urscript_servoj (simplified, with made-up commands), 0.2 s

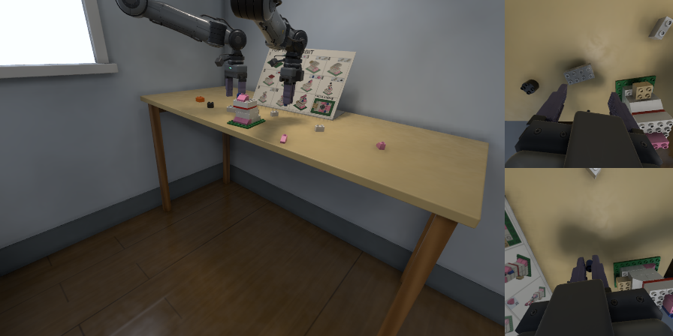R joints -9 -4 -23 88 40 -79 62, 339 -121 823, 0 0 -100, -98 -18 0, 14. L joints -16 10 -34 98 1 -79 23, 255 89 818, -1 0 -100, -18 -98 0, 78. Torso joints 614. Base. Camera -490 -669 1026, 67 58 -46, 67 -74 5
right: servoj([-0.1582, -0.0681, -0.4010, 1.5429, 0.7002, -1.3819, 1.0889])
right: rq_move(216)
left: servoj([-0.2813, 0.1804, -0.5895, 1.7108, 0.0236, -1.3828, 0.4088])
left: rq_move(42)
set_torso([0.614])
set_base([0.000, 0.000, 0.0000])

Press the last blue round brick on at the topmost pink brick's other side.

right: servoj([-0.1867, -0.0377, -0.4522, 1.5967, 0.7408, -1.4045, 1.1024])
right: rq_move(255)
left: servoj([-0.2832, 0.1245, -0.5234, 1.6280, 0.1506, -1.3220, 0.5401])
set_base([0.000, 0.000, -0.0001])
